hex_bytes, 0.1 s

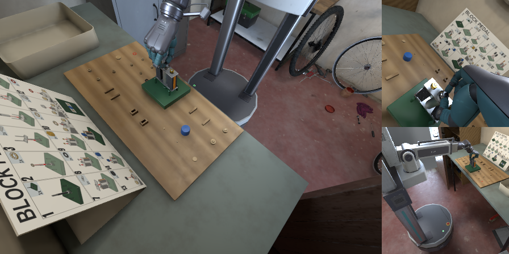R -42 395 451, 2 100 0, -52 1 -85, 0, tips 17 35 104, 19 61 104, 7 34 82, -8 30 74, -17 31 65. Base. Camera 1325, 9 86 50, 99 -11 0

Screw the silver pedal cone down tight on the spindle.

8097F78047FD80BA62FFF7FE8197F08017F37F48007FF7F28017FC7F38028037F1800800800
